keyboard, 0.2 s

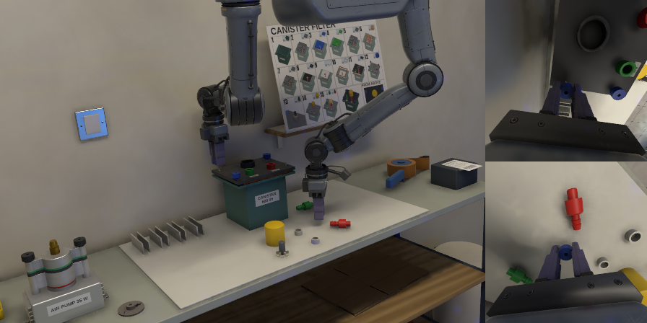R 184 609 1481, 0 100 0, -22 0 -98, 25. L -119 435 1580, 0 100 0, 51 0 -86, 24. Base. Camera 651, -3 27 96, 100 9 0

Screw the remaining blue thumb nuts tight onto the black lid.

R> a8 r43 w9 q5 x10 L> x10
